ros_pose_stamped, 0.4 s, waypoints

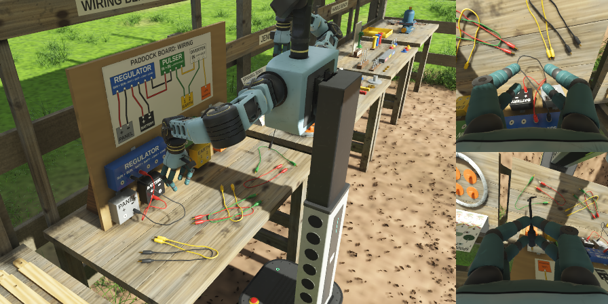R 246 -258 507, 1 0 -100, -24 97 0, 0, tips 19 -9 129, 19 6 129, -19 11 130, -19 -12 130. L 296 400 236, 7 -1 -100, 17 99 1, 35, tips 19 26 131, 19 -26 131, -19 -26 131, -19 26 131. Base. Camera -492 1225 992, 50 -72 -49, -83 -56 -2
right_pose: {position: {x: 0.2458, y: -0.2577, z: 0.5072}, orientation: {x: -0.123, y: 0.992, z: 0.001, w: 0.003}}
right_gripper: {position: 0.0000}
right_thumb: {thumb_x: 0.0186, thumb_y: -0.0091, thumb_z: 0.1292}
right_index: {index_x: 0.0186, index_y: 0.0065, index_z: 0.1292}
right_middle: {middle_x: -0.0186, middle_y: 0.0113, middle_z: 0.1299}
right_ring: {ring_x: -0.0186, ring_y: -0.0120, ring_z: 0.1300}
left_pose: {position: {x: 0.2961, y: 0.4004, z: 0.2364}, orientation: {x: 0.085, y: 0.996, z: 0.000, w: 0.033}}
left_gripper: {position: 0.0354}
left_thumb: {thumb_x: 0.0185, thumb_y: 0.0258, thumb_z: 0.1312}
left_index: {index_x: 0.0186, index_y: -0.0258, index_z: 0.1311}
left_middle: {middle_x: -0.0186, middle_y: -0.0261, middle_z: 0.1310}
left_ring: {ring_x: -0.0186, ring_y: 0.0261, ring_z: 0.1310}
base: {forward: 0.0000, left: 0.0000, turn_left: 0.000}

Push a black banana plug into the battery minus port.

right_pose: {position: {x: 0.2457, y: -0.2567, z: 0.5075}, orientation: {x: -0.123, y: 0.992, z: 0.001, w: 0.003}}
right_thumb: {thumb_x: 0.0186, thumb_y: 0.0057, thumb_z: 0.1215}
right_index: {index_x: 0.0186, index_y: -0.0164, index_z: 0.1155}
right_middle: {middle_x: -0.0186, middle_y: -0.0148, middle_z: 0.1154}
right_ring: {ring_x: -0.0186, ring_y: 0.0148, ring_z: 0.1154}
left_pose: {position: {x: 0.2960, y: 0.4014, z: 0.2361}, orientation: {x: 0.085, y: 0.996, z: -0.001, w: 0.033}}
left_gripper: {position: 0.0356}
left_thumb: {thumb_x: 0.0185, thumb_y: 0.0255, thumb_z: 0.1312}
left_index: {index_x: 0.0186, index_y: -0.0258, index_z: 0.1310}
left_middle: {middle_x: -0.0186, middle_y: -0.0258, middle_z: 0.1308}
left_ring: {ring_x: -0.0186, ring_y: 0.0257, ring_z: 0.1308}
base: {forward: 0.0000, left: 0.0135, turn_left: 0.000}
